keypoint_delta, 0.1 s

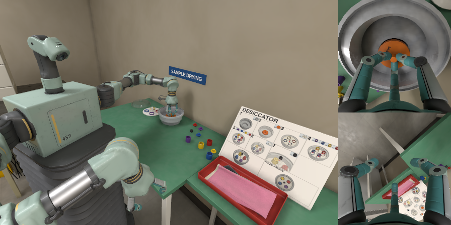R -60 480 379, 18 92 35, 44 -39 81, 80, tips 0 -48 147, 41 24 147, -42 24 147. L 31 554 1120, 0 100 0, -36 0 93, 10, tips 0 12 146, 14 -8 146, -10 -6 146. Base. Camera 616, 1 44 90, 100 -3 0

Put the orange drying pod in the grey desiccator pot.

R500500500498502496502498503t500500500i500500500m500500500 L500507500504499491496499509t501488493i482512488m514506492 B500500500
